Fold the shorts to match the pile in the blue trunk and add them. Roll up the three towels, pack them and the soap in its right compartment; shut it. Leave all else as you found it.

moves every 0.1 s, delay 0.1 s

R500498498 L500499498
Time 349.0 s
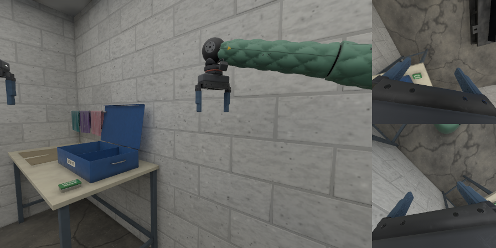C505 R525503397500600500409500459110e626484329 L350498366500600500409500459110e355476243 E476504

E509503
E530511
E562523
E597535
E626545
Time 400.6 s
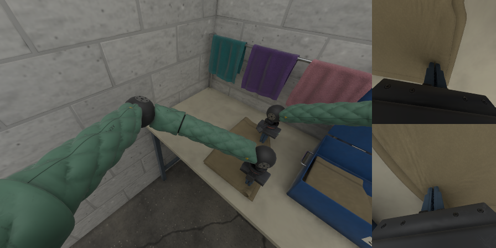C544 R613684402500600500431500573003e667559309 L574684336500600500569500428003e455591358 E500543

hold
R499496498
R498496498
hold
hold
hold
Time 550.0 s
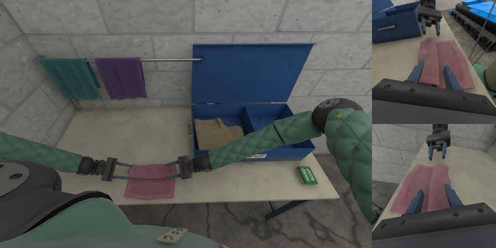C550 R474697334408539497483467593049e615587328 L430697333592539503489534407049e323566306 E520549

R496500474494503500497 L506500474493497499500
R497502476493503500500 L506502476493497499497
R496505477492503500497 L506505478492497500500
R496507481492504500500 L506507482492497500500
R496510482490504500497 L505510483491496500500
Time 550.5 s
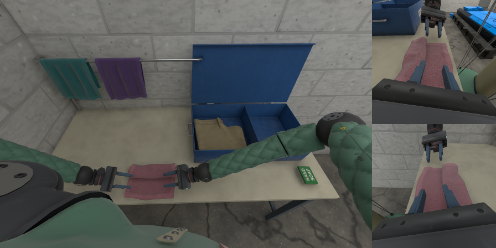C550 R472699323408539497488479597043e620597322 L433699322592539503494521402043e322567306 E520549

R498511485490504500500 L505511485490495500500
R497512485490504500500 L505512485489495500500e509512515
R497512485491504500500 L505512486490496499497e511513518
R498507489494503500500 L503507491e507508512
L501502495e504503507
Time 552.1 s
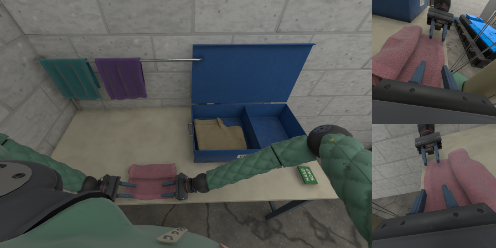C550 R469709315408539497496498600040e617608319 L436709314592539502502502400040e328575315 E520549

R499508498500501500500 L503508500
R499508498 L503507499
R500505498 L502505499499500500500
hold
R500502499500500499497 L500502498500500501497
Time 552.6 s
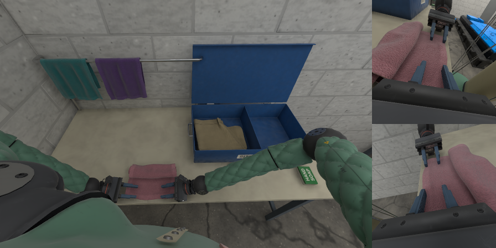C550 R469713315408538497496498600040e616611318 L437713315592539503502502400039e330579317 E520549

hold
L500502499501500501497
R501502499500500499497
L500502500500500501497
R501502499500500499497
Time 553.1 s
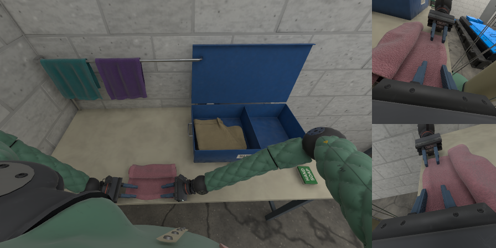C550 R468713315408538497496499600035e615610319 L436713315592538503502501400035e330579318 E520549

L500502499501500502497
R500502499500500499497 L500502499501500502500
L500502499500500502497
R501502499501500498497
L500502499501500501497
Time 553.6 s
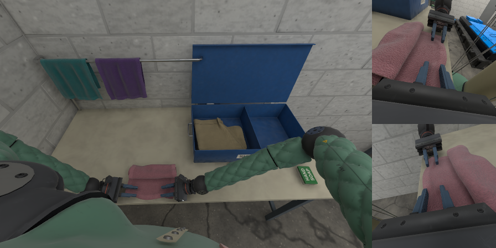C550 R468713315407538497496499600030e614610319 L437713315592538503502501400027e330579318 E520549

R501502499500500499497
L500502499500500501497
R500502499500500499497 L500502499500500502500
L500502499500500502497
R501502498500500499497
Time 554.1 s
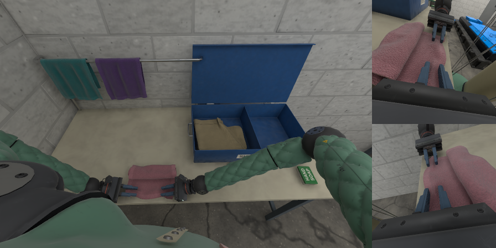C550 R468713316407538497496499600022e615610319 L437713315593538503502501400022e330579318 E520549

L500502499500500501497
R500502499500500498497
L500502499500500502497
R501502498500500499497
L500502499500500502497
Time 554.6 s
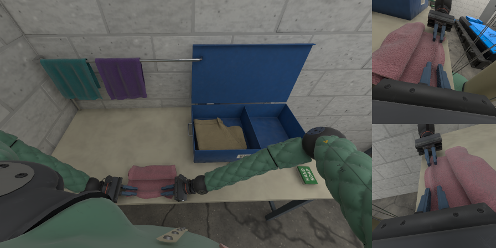C550 R468713315408538497496499600017e615610319 L437713315592538503502501400015e330579318 E520549

R501502498500500499497
L500502498500500501497
R501502499500500499497
L500502498500500501497
R501502498500500499497
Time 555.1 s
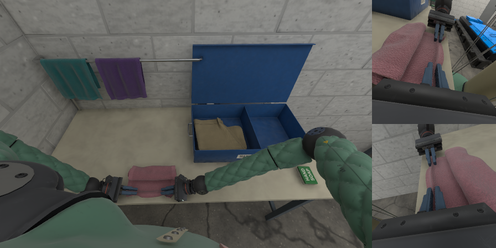C550 R468713315407538497497499600008e615610319 L437713315592538503502501400009e330579318 E520549

hold
hold
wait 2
R500491500504498503507 L500492500504501498500
R500481503508497507500 L500481502509503494500
R500475506511496509500 L500476505512504492500
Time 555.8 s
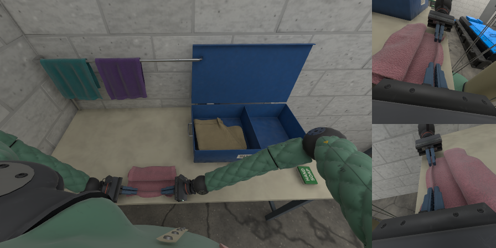C550 R469712315407536497496497600004e615610319 L437712315593537503502503400005e330579317 E520549

R500477507512496509500 L500477507513504492500
R500480508514496509500 L501480508514504492500
R500481510515496508500 L501481510515504493500
R500482511515497508500 L501482510515504493500
R499481512515497508500 L501481511515503494500
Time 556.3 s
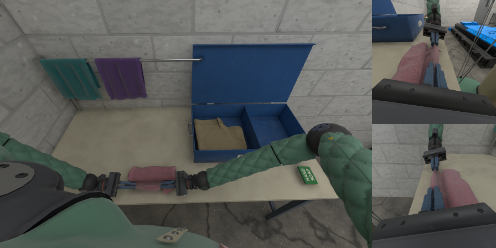C550 R468701320403523497491474596004e617606320 L437701319597523503497526404005e328576314 E520549

R500480510514497507500 L501480510515502494500
R500477510514498506500 L501477510515502494500
R502477509514499506500 L502477509514502495500
R503475509514499506500 L504475509514502495500
R505474510513499506500e503490503 L505474508514501495500
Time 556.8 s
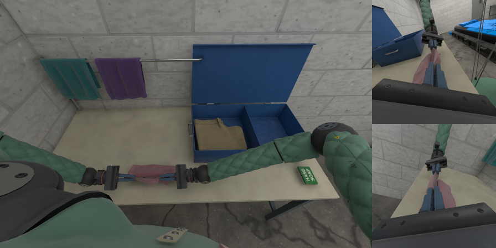C550 R468691326401512497492449586004e620605318 L437691325599512503497551414005e326572311 E520549

R505473510513499506500 L505473509514501495500
R505473510514499506500 L505473509513501496500
R505473510514499505500 L506473509513501496500
R506473510513499504500 L507473510514500496500
R506473511513500503500 L506474511514500497500
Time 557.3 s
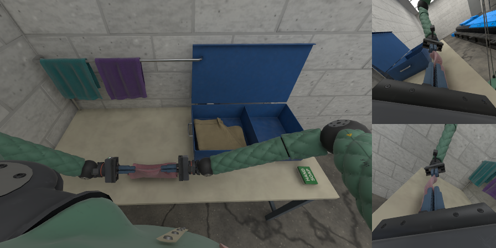C550 R470678332400503497496429571004e625600318 L440678330600503503500570429005e323568308 E520549

R506474512514500503500 L506473513514500499500
R506475513514500502500 L506474513514500500500
R507475514514500501500 L506475514514500500500
R507476515514500500500 L507476515514500500500
R507476517514500501500 L507476517514500500500
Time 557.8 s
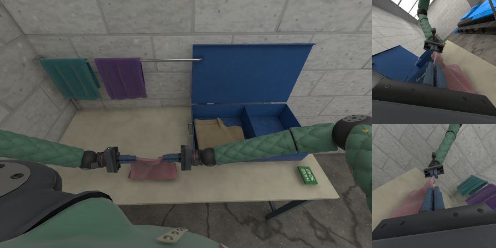C550 R473665339400500497499415552004e630594317 L442665338600500503501586448005e321562303 E520549

R507477518514500501500 L507477518513500500500
R508478518513500501500 L508478518513500500500
R508477519513500500500 L508477519514500500500
R508478520513500500500 L508478519514500500500
R508478520513500501500 L508478520513500500500
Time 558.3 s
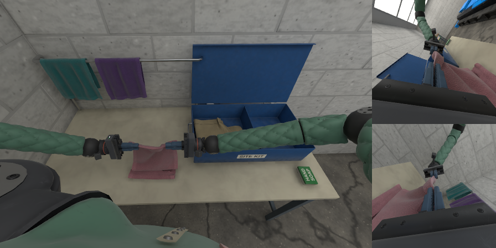C550 R477654349400500497499405530004e633586317 L446654348600500503501596470005e319559301 E520549

R507479520513500501500 L507478520513500501500
R507478521514501501500 L506478521513499501500
R506478521514501500500 L506478521513499500500
R506478521513500500500 L505478521513500500500
R504477521513500500500 L504478521513500500500
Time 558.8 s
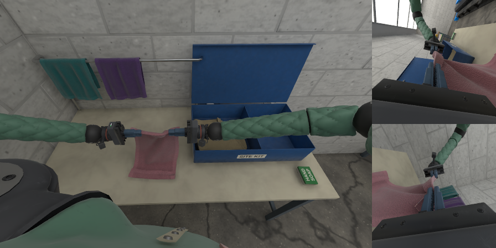C550 R480643360400500497500400506004e636579318 L449643359600500503500600493005e319558300 E520549

R503477521513500501500 L503477522513500500500
R501478520513500501500 L502477521513500500500
R501477521513500501500 L501477520513500501500
R500477520513500501500 L500477520513500501500
R499476521513500500500 L499476521513499500500
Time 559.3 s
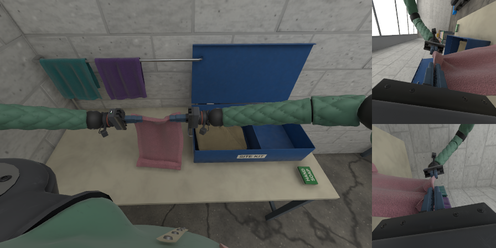C550 R481632372400500497501401483004e635573319 L450632370600500503499599516005e319557300 E520549

R498477521513501500500e488488510 L498476521513499500500
R498477521513501500500e487490510 L498477521513500500500
R498477521512500501500 L498477521513500500500
R498476522512500501500 L498476522513500500500
R498477522512500501500 L497477522512500501500
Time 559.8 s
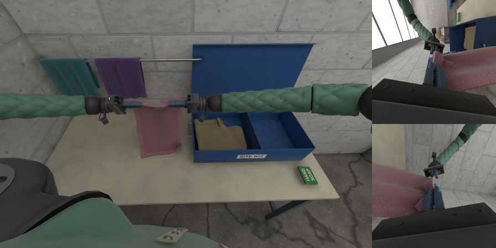C550 R480621383400500497501408462004e632567322 L449621382600500503499592539005e319556301 E520549

R497477521512500500500 L497477521512500501500
R496476522513500500500 L497477521512500500500
R496477521513501501500 L496476522512500500500
R496477522512501501500 L496476522512500500500
R496477522512500501500 L496476522512499500500
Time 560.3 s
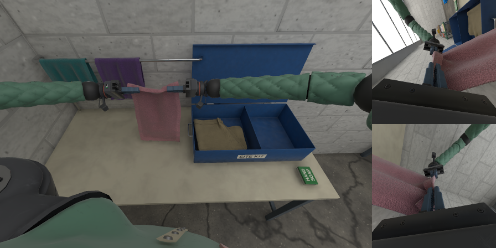C550 R478610395400500497502418442004e628562325 L447610394600500503499582557005e320556302 E520549

R495477522512500500500 L495477522512499500500
R494477523512500500500 L494477523512500501500
R493476523511501500500 L493477523512500501500
R492477523511500501500 L492477523511500500500
R491477523511500501500 L491477523511500500500
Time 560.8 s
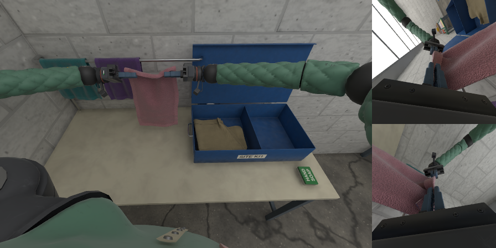C550 R475599408400500497502432427004e621558329 L444599407600500503498568573005e321556305 E520549

R491479521510501501500 L491479522510500500500
R495485513507501500500 L495485514507499500500
L499493503
hold
hold
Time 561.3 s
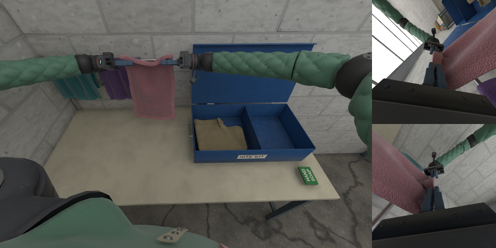C550 R472591417400500497502443418004e615556331 L440591416600500503497557582005e323556307 E520549

hold
hold
hold
hold
hold
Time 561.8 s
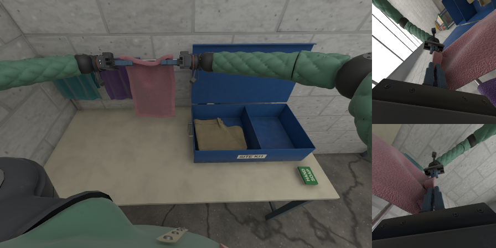C550 R471591417400500497502443418004e615556332 L440591416600500504497557582005e323556307 E520549

hold
hold
R501498498
hold
hold
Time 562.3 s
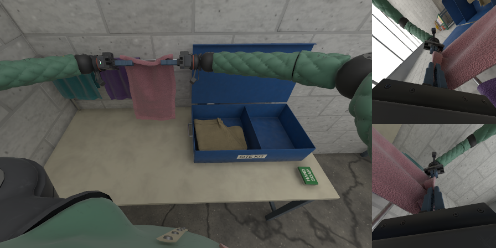C550 R472591417400500497502443418004e615556332 L440591416600500504497557582005e323556307 E520549

hold
hold
hold
hold
hold
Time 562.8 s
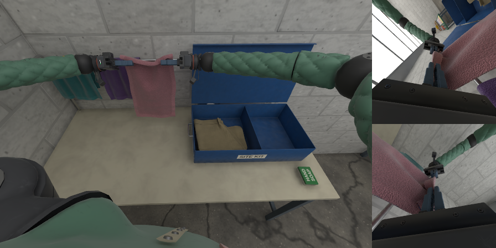C550 R471591417400500497502443418004e615556332 L440591416600500504497558582005e323556307 E520549

hold
hold
hold
hold
hold
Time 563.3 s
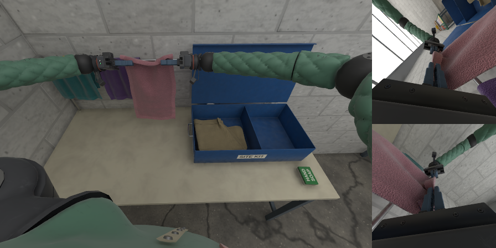C550 R471591417400500497502443418004e615556332 L440591416600500504497558582005e323556307 E520549

hold
hold
hold
hold
hold
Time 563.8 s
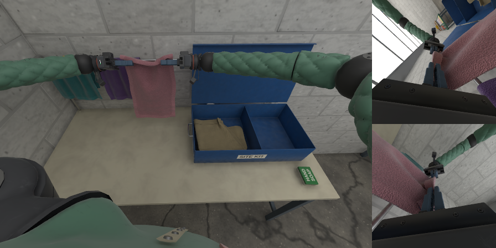C550 R471591417400500497502443418004e615556332 L440591416600500504497558582005e323556307 E520549

hold
hold
hold
hold
hold
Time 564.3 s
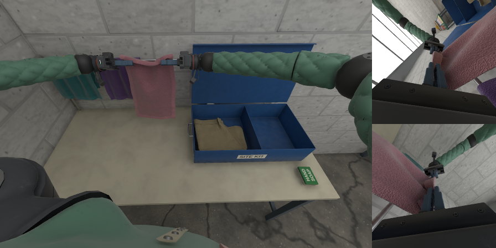C550 R471591417400500497502443418004e615556332 L440591416600500504497558582005e323556307 E520549

hold
hold
hold
hold
hold
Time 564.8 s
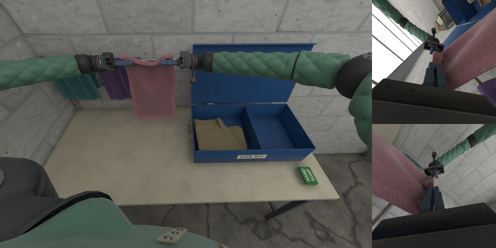C550 R471591417400500497502443418004e615556332 L440591416600500504497558582005e323556307 E520549

hold
hold
hold
hold
hold
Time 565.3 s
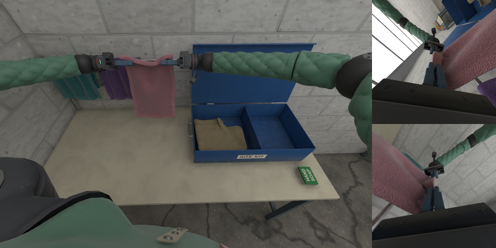C550 R471591417400500497502443418004e615556332 L440591416600500504497558582005e323556307 E520549

hold
hold
hold
hold
hold
